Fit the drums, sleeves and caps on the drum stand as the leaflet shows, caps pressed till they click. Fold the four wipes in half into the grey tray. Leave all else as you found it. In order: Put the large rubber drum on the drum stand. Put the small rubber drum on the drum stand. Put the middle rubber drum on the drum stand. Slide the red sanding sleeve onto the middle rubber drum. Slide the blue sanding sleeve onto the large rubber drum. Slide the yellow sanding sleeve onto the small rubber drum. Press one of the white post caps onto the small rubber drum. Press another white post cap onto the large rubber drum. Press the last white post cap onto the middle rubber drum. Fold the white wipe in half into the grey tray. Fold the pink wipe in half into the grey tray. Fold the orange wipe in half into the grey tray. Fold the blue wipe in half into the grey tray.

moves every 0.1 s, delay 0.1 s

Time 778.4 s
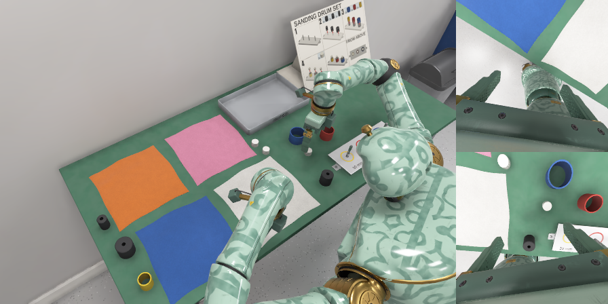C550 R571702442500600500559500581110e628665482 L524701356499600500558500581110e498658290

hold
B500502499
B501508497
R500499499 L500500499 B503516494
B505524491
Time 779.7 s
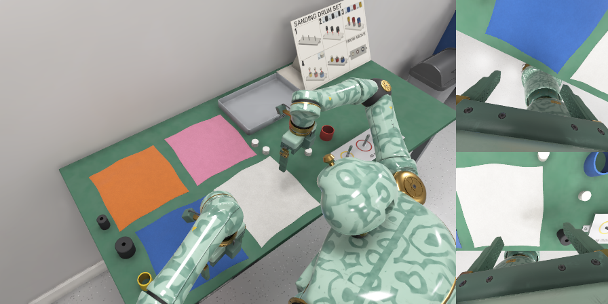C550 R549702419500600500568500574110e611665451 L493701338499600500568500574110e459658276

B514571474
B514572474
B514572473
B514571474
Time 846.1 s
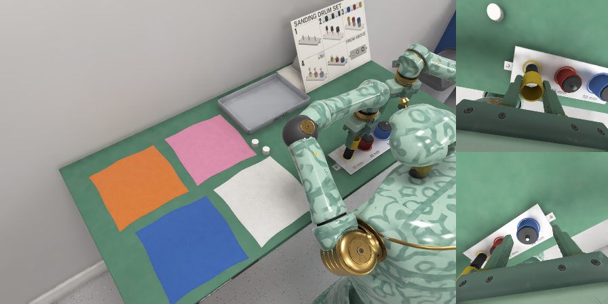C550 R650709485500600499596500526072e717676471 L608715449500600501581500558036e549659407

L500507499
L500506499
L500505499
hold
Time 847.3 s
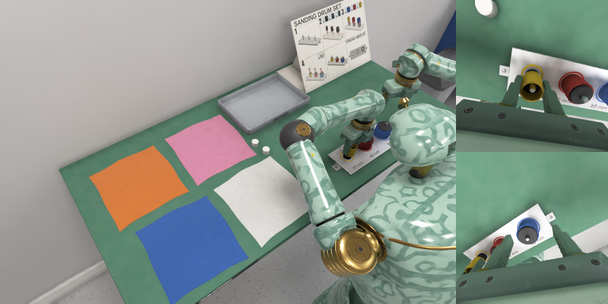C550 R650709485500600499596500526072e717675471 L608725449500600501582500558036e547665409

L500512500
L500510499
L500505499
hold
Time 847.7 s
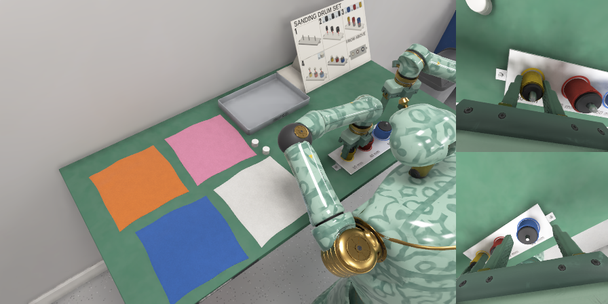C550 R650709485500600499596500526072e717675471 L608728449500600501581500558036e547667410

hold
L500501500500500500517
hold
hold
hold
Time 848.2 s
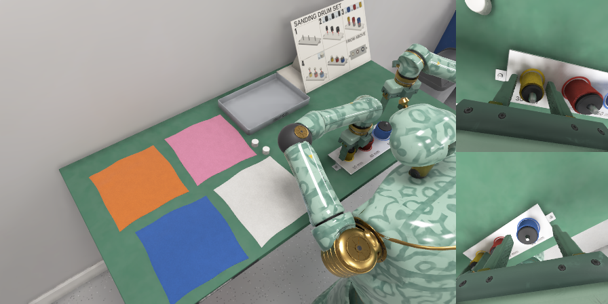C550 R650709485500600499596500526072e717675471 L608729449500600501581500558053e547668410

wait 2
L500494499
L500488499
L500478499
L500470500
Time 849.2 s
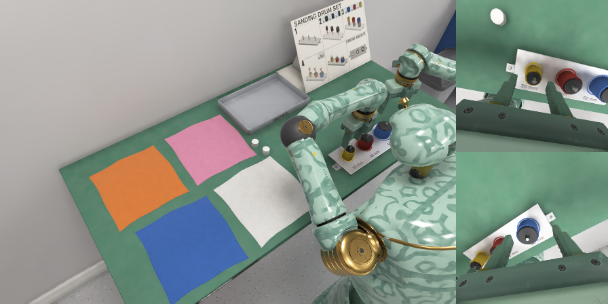C550 R650709485500600499596500526072e717675471 L603711450500600501582500558053e545657405

L454499510
L452502510500500500497
L453502509e473514491
L452502509e476513491
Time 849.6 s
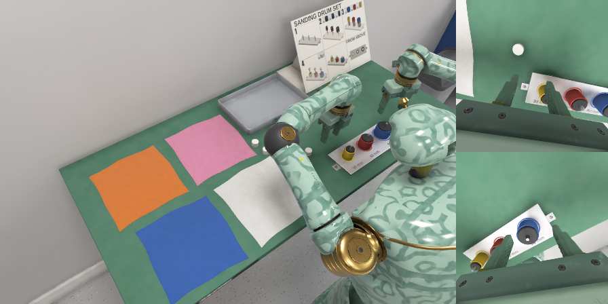C550 R650709485500600499596500526072e717676471 L583711454501600501582499558049e533661401

L452503510
L453503510
L453503510
L452502510500500501496
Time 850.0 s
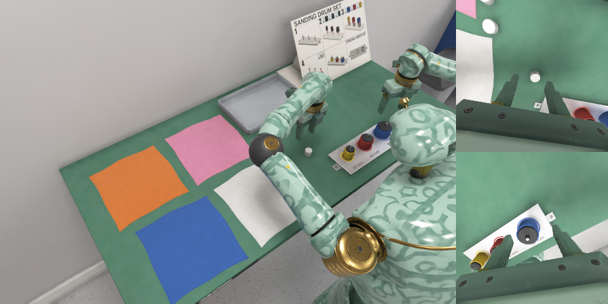C550 R650709485500600499596500526072e717675471 L563713458501600500582499558049e525665396

L452502510
L454502510
L458503509
L462505508
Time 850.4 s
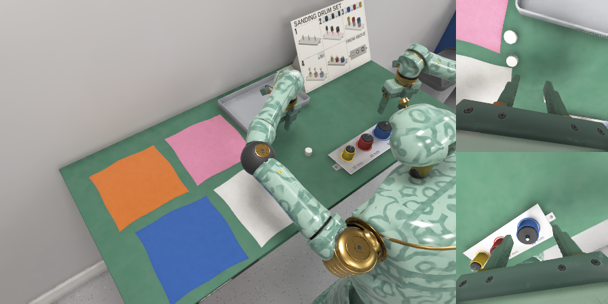C550 R650709485500600499596500526072e717675471 L543714462500600500582500558045e521669394

L469509506
L474511504
L478513503
L481514503
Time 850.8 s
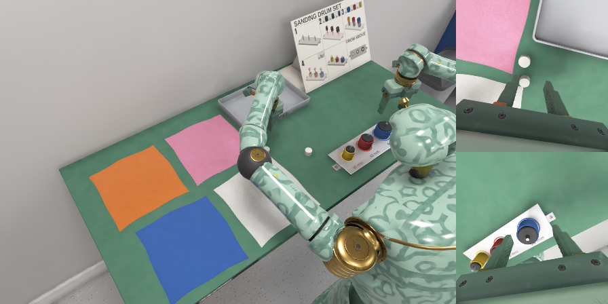C550 R650709485500600499596500526072e717675471 L531719464500600500582500558045e519674394

L485513503
L489509502
L495504501
hold
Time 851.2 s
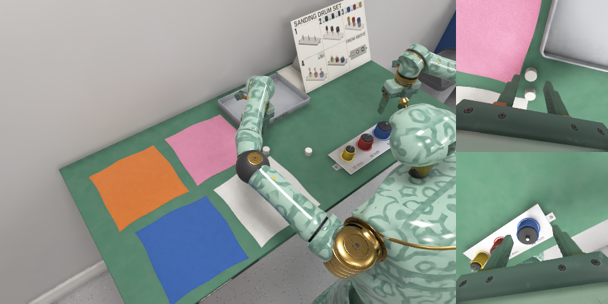C550 R650709485500600499596500526072e717675471 L526723465500600500582500558045e518677394

hold
hold
hold
L500504498
L500509497500500500495
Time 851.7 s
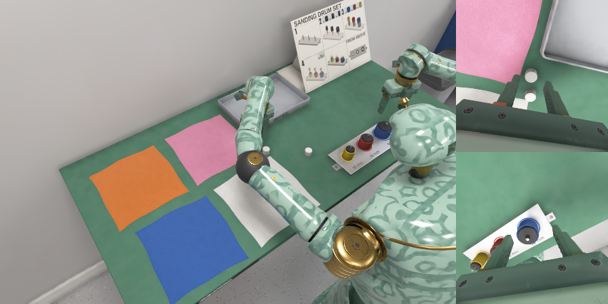C550 R650709485500600499596500526072e717675471 L526724465500600500582500558045e518677394

L500516498
L501519499
L501517499
L500512499
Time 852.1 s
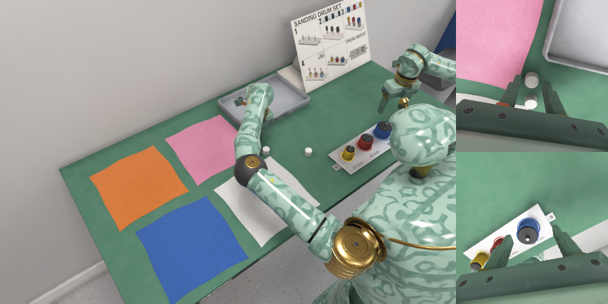C550 R650709485500600499596500526072e717675471 L526731465500600500582500558040e517681393

L500507500
L500502500
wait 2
L500499499500500500460
hold
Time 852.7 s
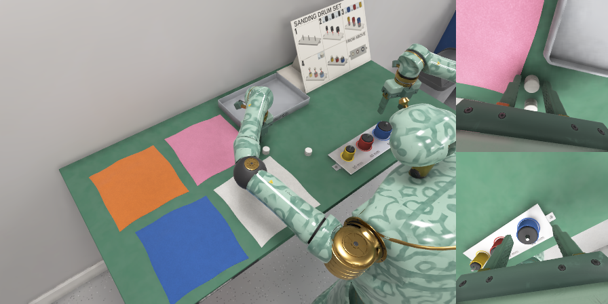C550 R650709485500600499596500526072e717675471 L526733465500600500582500558040e517682393

hold
hold
hold
hold
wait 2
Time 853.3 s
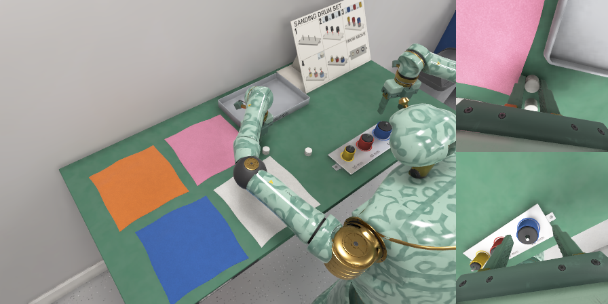C550 R650709485500600499596500526072e717675471 L526733465500600500582500558025e517682393

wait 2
L500494500
L501486500
L501476499
L504469498
L517468496
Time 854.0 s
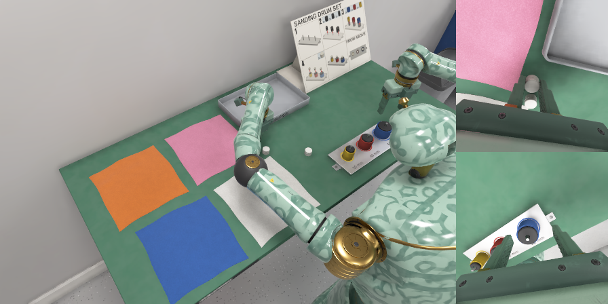C550 R650709485500600499596500526072e717675471 L526726465500600500582500558025e518677393

L532473493
L543482490
L548490489
L550494489
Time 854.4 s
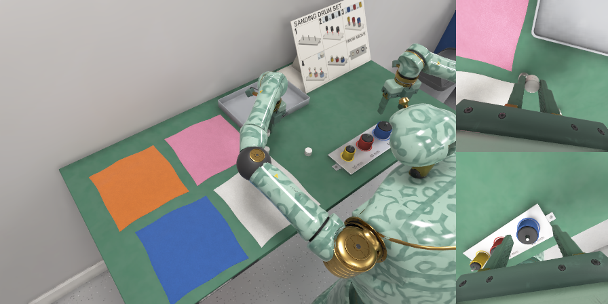C550 R650709485500600499596500526072e717675471 L540716462499600501581500558025e520670393

L551494489
L551494489e513493509
L550494489e516492511
L550495489
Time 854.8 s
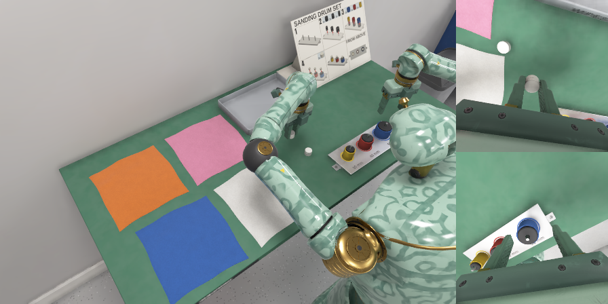C550 R650709485500600499596500526072e717675471 L561714458499600500582500558025e525666397

L550495489
L550494489
L549494489
L546495490
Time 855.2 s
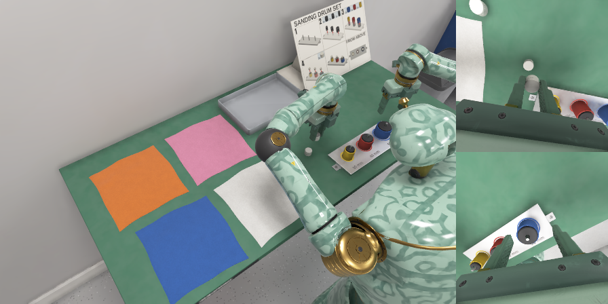C550 R650709485500600499596500526072e717675471 L582712454499600500582500558025e535660401

L541496491
L533499492
L526502494
L523506495
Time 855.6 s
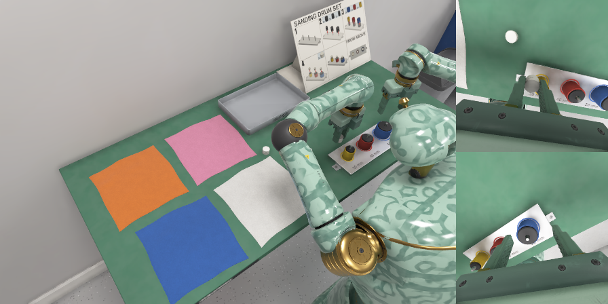C550 R650709485500600499596500526072e717675471 L598711450499600501582500558025e544657405

L521507496
L518506496
L513504497
L507502498
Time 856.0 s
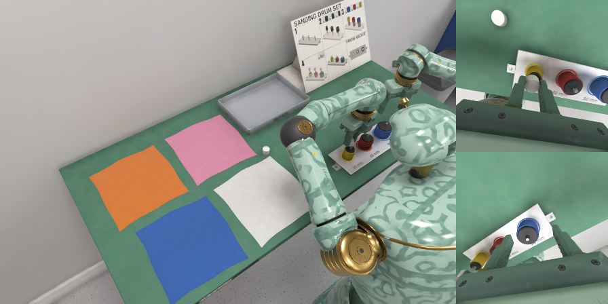C550 R650709485500600499596500526072e717675471 L607714449500600500582500558025e548658407

hold
hold
hold
L501502500499500500500
L501504500
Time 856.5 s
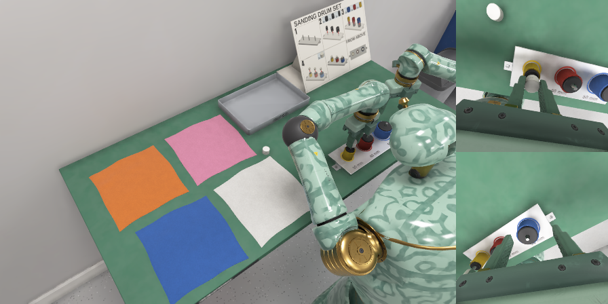C550 R650709485500600499596500526072e717675471 L608714449500600500582500558025e549658407

L500505500
L500505499
L500505499e497508502
L500505499e497508502
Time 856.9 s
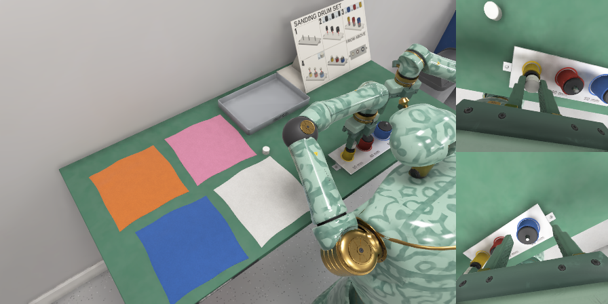C550 R650709485500600499596500526072e717675471 L608717449500600500582500558025e549660408

L500505500e498505501
L500505500
L500506500
L500508499
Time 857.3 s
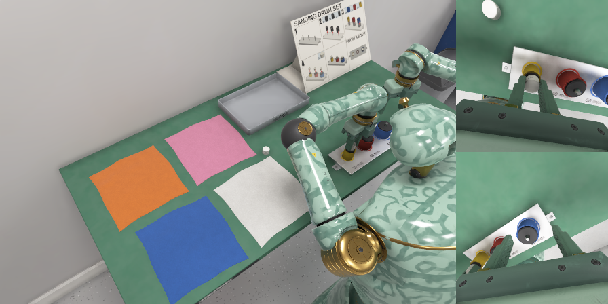C550 R650709485500600499596500526072e717675471 L608718449500600500582500558025e548662408

L500507500
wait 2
L500505500
L500504500
L500502500
L500500500
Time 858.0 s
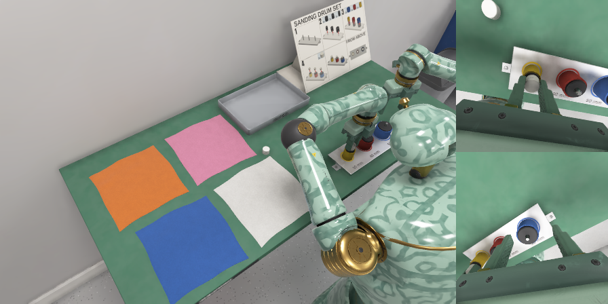C550 R650709485500600499596500526072e717675471 L608718449500600500582500558025e548662408

L500498500
L500497500
L500496500
hold
hold
L500496500500500500517
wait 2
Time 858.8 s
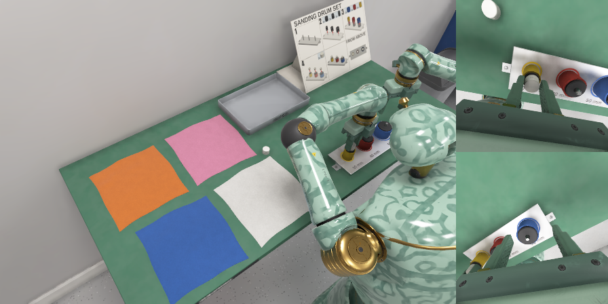C550 R650709485500600499596500526072e717675471 L608717449500600500582500558042e548661408

hold
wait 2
R498500499 L500495499
R497500499501499500500 L500490499
R496499499 L499481499
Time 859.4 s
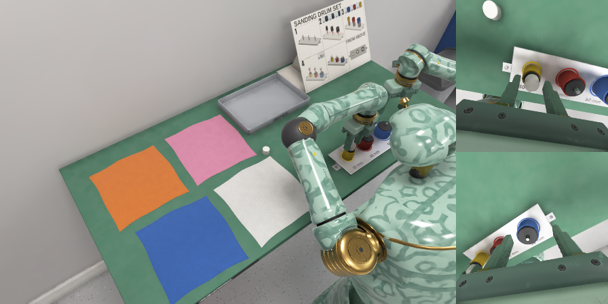C550 R649709485500600499596500526072e717675471 L608716449500600500582500558042e549660408

R496499498 L495476497500501500500
R495499498500499500500 L486481491500506500500
R494500498 L476490486500511500500
R491500497500499500500 L467496482500515500500
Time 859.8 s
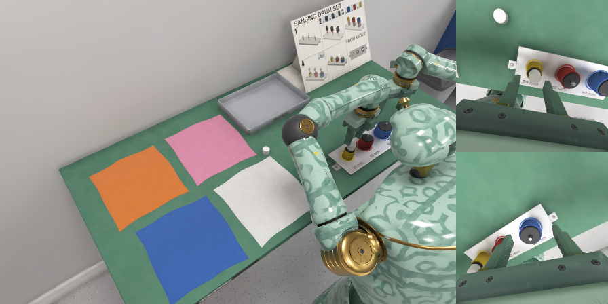C550 R648709484500600500596500528072e716675472 L605709447500600500584500555042e547656405

R486500494500498500495 L462499480500516500500
R478500491500496500500 L461501478500517500500e460514482
R472501488500495500500 L461502478499517500500
R468502487500495501497 L461502478499517500500
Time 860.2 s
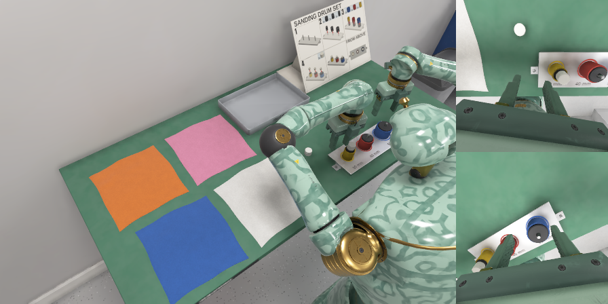C550 R640710482501600500595500532067e708672476 L588708438501600501595499532042e527660396

R468502486500495501494 L461502478499517500500
R467501486500495500500 L461502478500517501500
R467501486500495500497e467491510 L461502478500517501500
R467501486500495501500 L461502478499517500500
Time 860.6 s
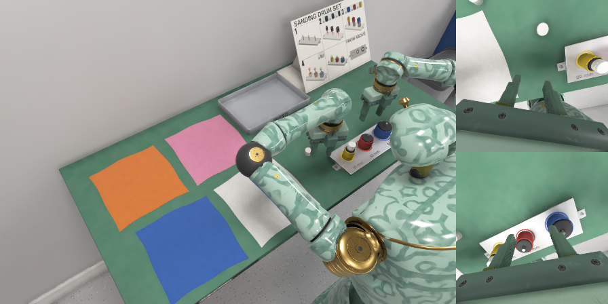C550 R626711476501600500592499539058e695670481 L572709429500600501600500508042e513665384

R467501487500495501497 L461501478499517500500
R467501487500494501500 L461501478500517501500e476516467
R467502486500494500497 L461502478500517501500e479517467
R467502486500495500500 L462502478499517500500e481517466
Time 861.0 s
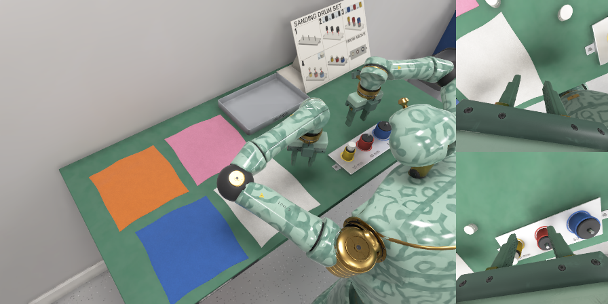C550 R612711470500600500589500546052e680667484 L556710420500600501599500483042e503672370

R467501486500495501497 L461502479499516500500e484514465
R467501486500495501500 L462503479500516501500e486509462
R467502486500495501497 L464504478500516501500e489506461
R468503487500495500500 L467504478500517501500e492504462
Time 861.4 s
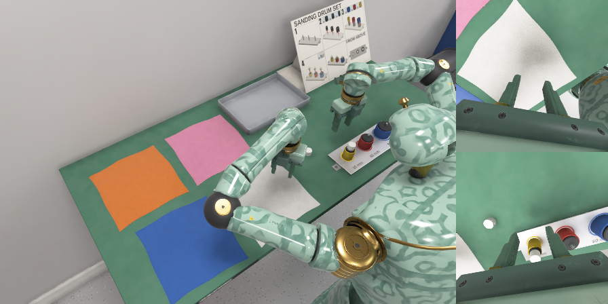C550 R597712465500600500585500552046e665667484 L540711411500600501592500460042e497677354

R470504488500495500500 L469504480500517500500e494506465
R474507489500496501500 L471506481500517500500
R478509491 L471507480500516500500
R482509492 L472506480500516501500e499507468
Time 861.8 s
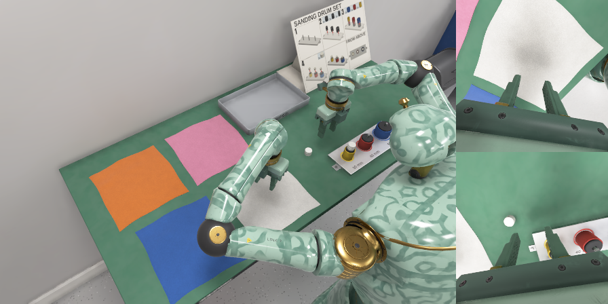C550 R585715460500600500582500558046e653668482 L526713403501600501579500439042e495681340

R484511492 L473506480500516501500e501505470
R484513492 L475506482500515501500
R484513493 L479506485500512500500
R487511494 L485504489500509500500
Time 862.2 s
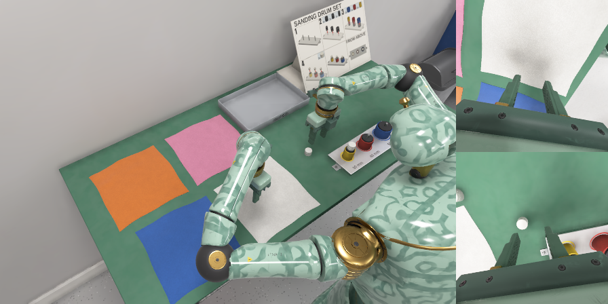C550 R578720457500600500582500558046e645670480 L515716395500600500563500423042e495684328

R491507495 L490501493500506501500
R496504497 L496500496
hold
R500500500
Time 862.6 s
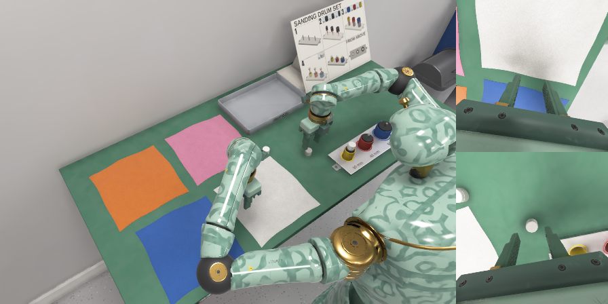C550 R575723455500600500582500558046e643671479 L512717392500600500558500418042e496685326

hold
R500499499
hold
R500502499
R500508500
R501514500500500500497
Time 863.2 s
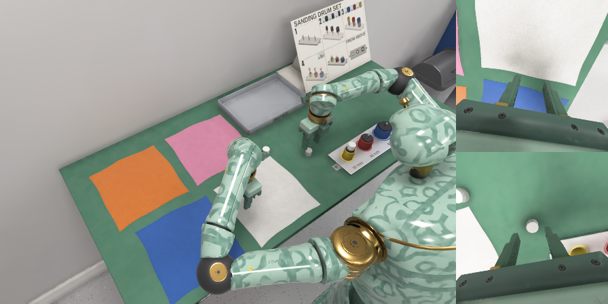C550 R574724455500600500582500558046e642673480 L512717392500600500558500419042e496685326

R501519500
R501520499
R500516499
R500510500
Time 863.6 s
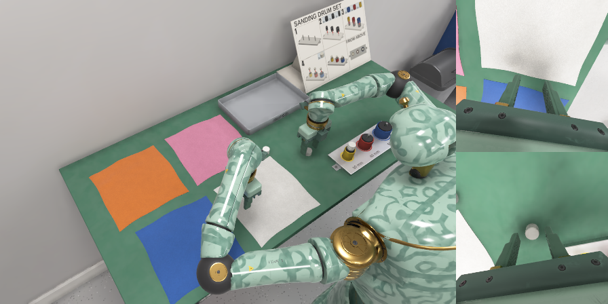C550 R574732455500600500582500558046e642677480 L512717392500600500558500419042e496685326

hold
R501501500
hold
hold
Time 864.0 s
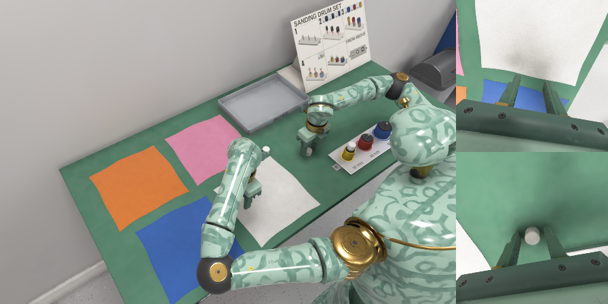C550 R574734455500600500582500558043e642678480 L512717392500600500558500419042e496685326

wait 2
R500499499500500500460
R500499499500500500460
R500499499500500500460
R501499500500500500490
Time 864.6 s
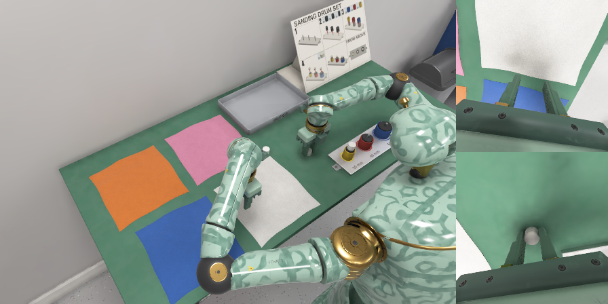C550 R574734455500600500582500558025e642678480 L512717392500600500558500419042e496685326

R501499500500500500490
R501500500500500500490
R500500499
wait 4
R501494501e501500501
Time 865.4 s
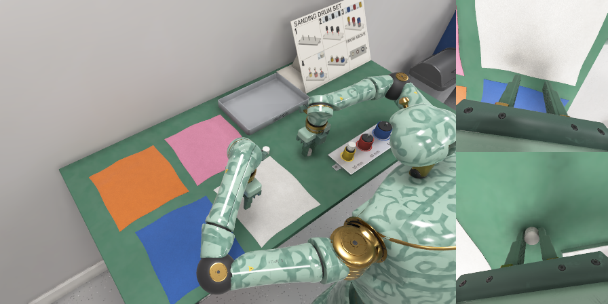C550 R574734455500600500582500558025e642678480 L512717392500600500558500419042e496685326

R503488501e503497501
R504479502
R506470503
R510463505
